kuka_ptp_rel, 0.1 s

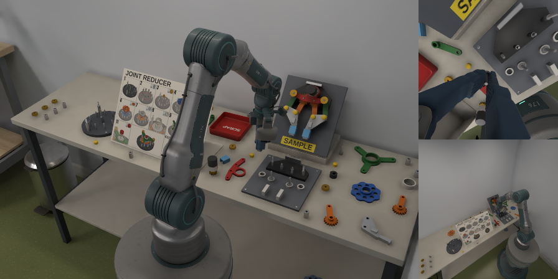R joints -6 22 112 5 47 -130, 509 63 947, -3 6 -100, -73 -68 -2, 6. Torso joints 143. Base. Camera -535 -681 1911, 59 56 -59, 66 -75 -5

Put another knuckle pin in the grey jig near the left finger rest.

PTP_REL {A1 1.34, A2 -0.26, A3 2.29, A4 0.01, A5 -1.79, A6 -4.87}
GRIP(0.4)
